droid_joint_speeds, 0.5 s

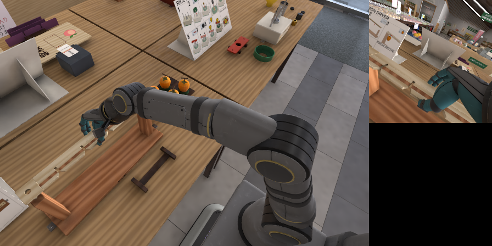R joints -15 19 -8 91 25 32 -1, 580 141 226, 0 34 -94, 100 0 0, 39, tips 13 14 104, 17 65 105, 3 65 105. Torso joints 513. Base. Camera 213 255 757, 30 -49 -82, -80 -60 6

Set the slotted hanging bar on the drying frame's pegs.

[0.04, 0.02, 0.05, 0.05, 0.08, -0.06, -0.09, 0.70, 0.000, 0.000, 0.000, 0.000, 0.000, 0.000, 0.000, 0.000, 0.000, 0.000, 0.000, 0.000, 0.000]
